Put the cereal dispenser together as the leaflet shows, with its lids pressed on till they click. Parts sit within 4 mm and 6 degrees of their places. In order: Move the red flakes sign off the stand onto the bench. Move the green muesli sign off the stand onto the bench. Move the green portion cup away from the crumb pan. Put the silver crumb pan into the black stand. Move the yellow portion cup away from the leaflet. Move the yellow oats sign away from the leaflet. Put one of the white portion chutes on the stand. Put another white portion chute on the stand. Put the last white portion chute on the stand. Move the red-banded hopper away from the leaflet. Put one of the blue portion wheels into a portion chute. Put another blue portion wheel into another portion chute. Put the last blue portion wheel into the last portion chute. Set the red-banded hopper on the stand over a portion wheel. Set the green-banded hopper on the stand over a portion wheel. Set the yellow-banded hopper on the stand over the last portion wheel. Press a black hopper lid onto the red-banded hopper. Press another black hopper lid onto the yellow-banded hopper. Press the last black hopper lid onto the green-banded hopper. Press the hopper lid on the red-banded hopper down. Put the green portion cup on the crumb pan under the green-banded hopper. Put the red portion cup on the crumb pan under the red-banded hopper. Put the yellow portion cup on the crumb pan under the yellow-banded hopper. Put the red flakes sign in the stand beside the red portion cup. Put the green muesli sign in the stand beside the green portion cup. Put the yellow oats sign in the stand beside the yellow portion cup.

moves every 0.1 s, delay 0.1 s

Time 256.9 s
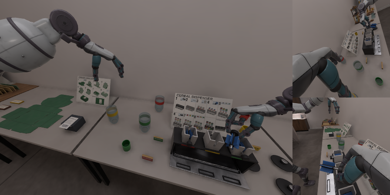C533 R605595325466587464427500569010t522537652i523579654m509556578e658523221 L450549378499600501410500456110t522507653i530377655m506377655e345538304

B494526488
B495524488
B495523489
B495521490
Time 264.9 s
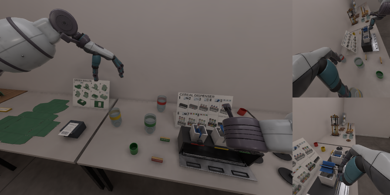C533 R603603321511587549598499481010t522537652i523579654m509556578e650507240 L450549378499600501410500456110t522507653i530377655m506377655e346538303

hold
hold
R501507500502500500500
R501514500503500499500
R501518500504500499500e501511507
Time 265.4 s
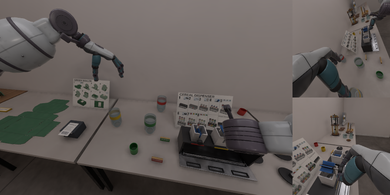C533 R603605321511586550598499481010t522537652i523579654m509556578e650508240 L450549378499600501410500456110t522507653i530377655m506377655e346538303

R501516500504500499500e501509506
R501512500e501507504
R500508499e500504503
R500504500
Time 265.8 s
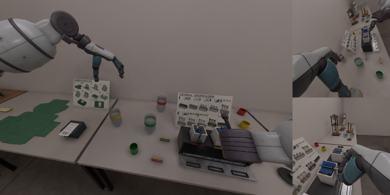C533 R604611322511584554598498481010t522537652i523579654m509556578e650513243 L450550379499600501410500456110t522507653i530377655m506377655e346538303

R500505500
R500511500
R500518500e504519503
R500521500e506529501
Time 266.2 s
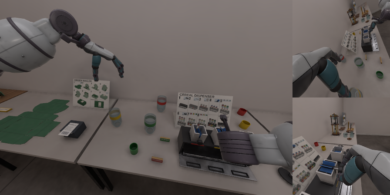C533 R604616322512584554598498481010t522537652i523579654m509556578e651517245 L450549378499600501410500456110t522507653i530377655m506377655e346538303

R501519500
R500515499
R499509499
R499505500
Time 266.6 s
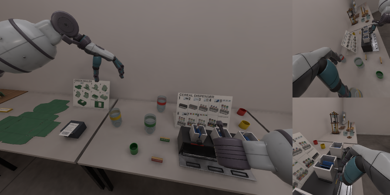C533 R604622322512584554598498481010t522537652i523579654m509556578e651523246 L450550379499600501410500457110t522507653i530377655m506377655e346538303

R500504500
hold
hold
hold
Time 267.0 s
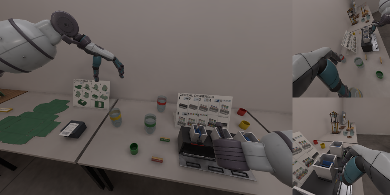C533 R604624322512584554598498481010t522537652i523579654m509556578e651525246 L450550379499600501410500456110t522507653i530377655m506377655e346538303

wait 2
Rt501510498i502489497
Rt500499500i500499500
Ri500501500
hold
